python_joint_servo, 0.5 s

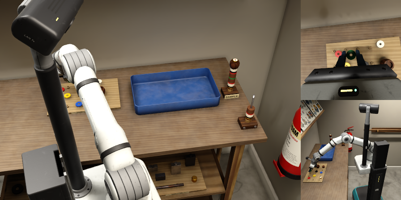R joints -96 57 67 -20 30 -145, 17 785 88, 12 47 -87, 97 -24 1, 30. Torso joints 551. Base. Camera -71 -582 1138, 25 69 -68, 93 -36 -2
arm.servo_j([-1.674, 0.989, 1.178, -0.353, 0.518, -2.528])
arm.gripper.move(0.030)
torso.move(0.551)
base.move(0.000, 0.000, 0.000)

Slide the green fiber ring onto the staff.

arm.servo_j([-1.599, 0.785, 1.412, -0.475, 0.531, -2.292])
arm.gripper.move(0.000)
